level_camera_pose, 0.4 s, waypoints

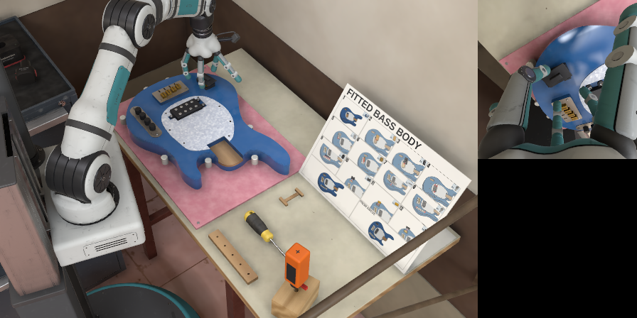R -130 1261 1513, 0 100 0, -71 0 -70, 78, tips 0 -33 152, 111 -36 130, 31 43 153, -32 43 153, -111 -36 131. Base. Camera 1354, -1 74 67, 100 2 0
R467815628500600500429500430078t500500500i500500500m500500500r500500500l500500500 B500500500

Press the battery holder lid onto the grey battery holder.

R467815628500600500429500430032t500511495m483476494r518476494
